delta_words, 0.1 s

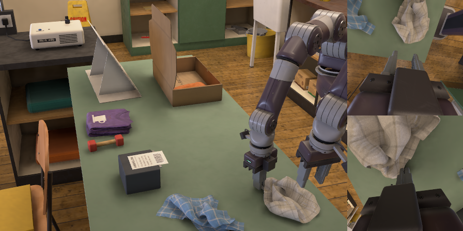R 256 796 1056, 4 100 3, -81 5 -58, 2. L 342 645 873, -4 98 20, 97 -2 26, 41. Base. Camera 815, 0 47 89, 100 1 0

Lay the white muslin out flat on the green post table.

R up 23 away 6 tipnear 1 cw 2 tipleft 1 open 2 L left 1 away 2 B500500500
